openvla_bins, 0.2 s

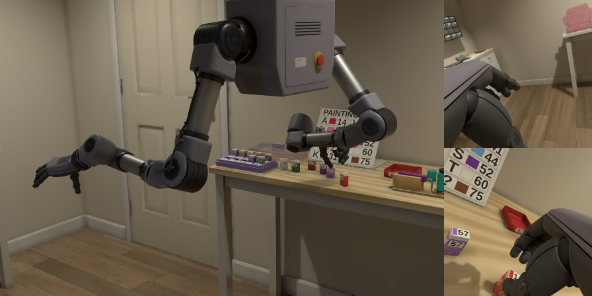R 418 53 1908, 31 90 32, 88 -40 26, 29, tips 15 25 124, 22 69 125, 5 69 125, -11 40 66, -27 38 59. L -502 113 1608, -27 77 57, 95 32 2, 96, tips 15 12 123, 26 -105 124, 5 -106 125, -16 -106 122, -40 -102 103. Base. Camera 572, -3 -97 -22

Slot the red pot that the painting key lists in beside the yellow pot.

138 134 120 127 131 128 78 128 128 128 128 128 128 128 128 128 128 128 128 128 128 128 128 128 128 128 128 128 255 128 128 128 128 128 128 128 128 128 128 128 128 128 128 128 128 128 128
